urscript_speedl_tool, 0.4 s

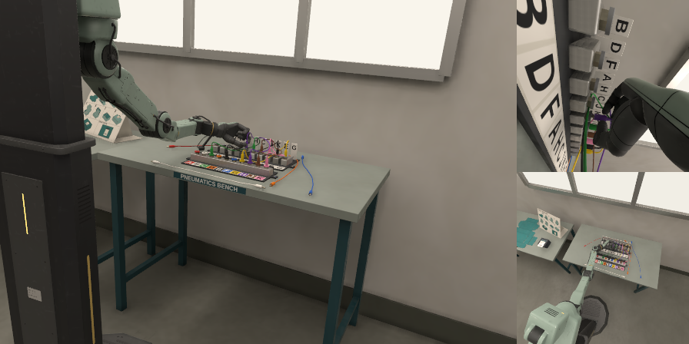R -13 468 1868, 89 37 -28, 37 -20 91, 7, tips 22 38 128, 24 75 131, 8 52 89, -13 48 82. Base. Camera 1400, 2 31 95, 100 -7 0

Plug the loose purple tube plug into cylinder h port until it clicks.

speedl(in_tool([-0.025, 0.006, -0.012, -0.10, 0.02, -0.07]), a=5)
rq_move(240)
set_thumb([0.000, 0.000, 0.000])
set_index([0.000, 0.000, 0.000])
set_middle([0.000, 0.000, 0.000])
set_ring([0.000, 0.000, -0.005])
set_base([0.000, 0.000, 0.000])
